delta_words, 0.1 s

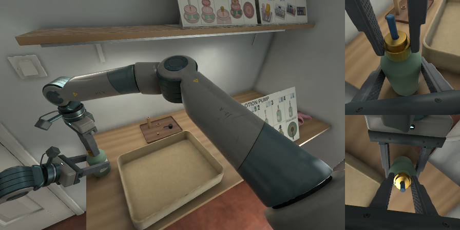R -320 443 368, 0 100 0, -82 0 57, 38. L -315 521 376, 43 58 70, 85 0 -52, 71. Head -14 36. Camera 586, 0 59 81, 100 0 0

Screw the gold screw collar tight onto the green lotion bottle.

R near 1 ccw 3 close 7 L right 0 tipaway 0 close 11 E501500
